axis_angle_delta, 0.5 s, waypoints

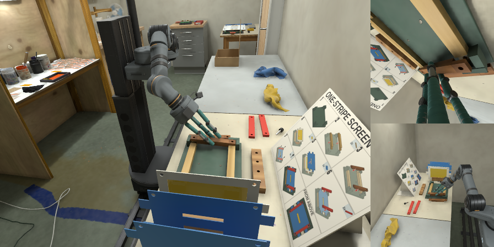R 504 -499 56, 67 1 -75, -75 -2 -67, 30. Base. Camera 583 -1224 572, -22 83 -52, 97 21 -7

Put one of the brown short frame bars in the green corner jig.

position: 0.1 0.6 -1.0; rotation: -0.02 -1.00 0.00 3.4; gripper: 2.0
base: 0.0 0.1 0.0
